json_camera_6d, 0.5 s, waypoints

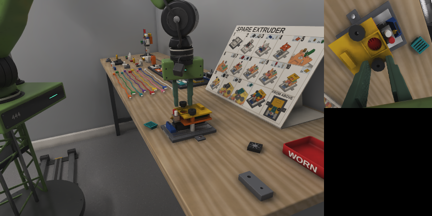R 64 -8 655, 6 92 39, -100 9 -4, 30. Base. Camera 317, -7 -92 -38
{"arm": {"position": [0.064, -0.008, 0.655], "rotation": [0.074, 0.381, -0.922, -0.995, 0.086, -0.044], "gripper": 0.030}, "base": [0.000, 0.000, 0.000]}

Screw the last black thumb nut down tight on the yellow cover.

{"arm": {"position": [0.063, -0.008, 0.655], "rotation": [0.375, 0.336, -0.864, -0.925, 0.198, -0.324], "gripper": 0.013}, "base": [0.000, 0.000, 0.000]}
